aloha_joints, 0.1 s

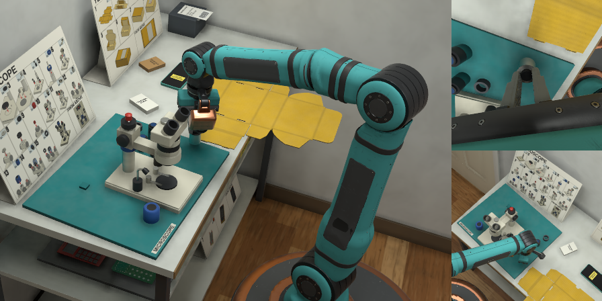R joints 31 -8 119 0 69 -141, 486 -249 76, 0 1 -100, -94 -35 0, 19. Camera 249 1182 1158, 8 -78 -62, -98 -18 10
[0.533, -0.138, 2.076, 0.006, 1.203, -2.462, 0.17]

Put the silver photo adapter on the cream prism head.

[0.530, -0.158, 2.006, 0.006, 1.294, -2.479, 0.00]
